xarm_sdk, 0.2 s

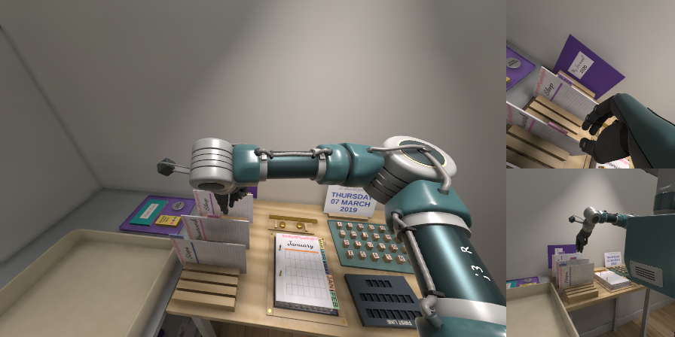R 479 73 234, -3 3 -100, 99 -15 -3, 10, tips 15 34 125, 23 59 125, 6 59 125, -10 40 66, -21 39 59. Base. Camera 143 -1 581, 84 0 -55, 0 -100 0
arm.set_servo_cartesian([478.9, 72.7, 234.3, -178.3, -1.7, 81.4])
arm.set_gripper_position(90)
arm.move_thumb(15.4, 34.1, 124.6)
arm.move_index(23.4, 59.3, 125.4)
arm.move_middle(6.4, 59.4, 125.1)
arm.move_ring(-9.7, 39.9, 65.8)
arm.move_little(-21.4, 39.3, 59.1)
base.move(0.0, 0.0, 0.0)

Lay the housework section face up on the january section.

arm.set_servo_cartesian([480.3, 86.9, 228.1, -180.2, -0.1, 83.9])
arm.set_gripper_position(93)
arm.move_thumb(15.4, 33.9, 124.7)
arm.move_index(23.5, 59.4, 125.5)
arm.move_middle(6.5, 59.6, 125.1)
arm.move_ring(-9.7, 39.9, 65.7)
arm.move_little(-21.5, 39.0, 59.3)
base.move(0.0, -0.1, 0.0)
